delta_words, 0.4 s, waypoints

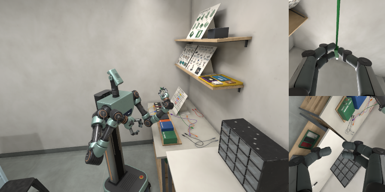R -81 625 959, 61 73 32, 45 -65 62, 21, tips 0 -20 130, 12 19 131, -12 18 130. L 143 509 1498, -17 -39 91, -89 46 3, 3, tips 0 10 145, 12 -10 146, -12 -10 147. Base. Camera 1800, -3 35 93, 100 8 0

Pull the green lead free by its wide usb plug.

R right 0 close 1t500500500i500500500m500501500 L left 15 up 17 away 3 tipnear 15 cw 1 tipright 1 close 3t500487494i500510496m500512495 B500500500
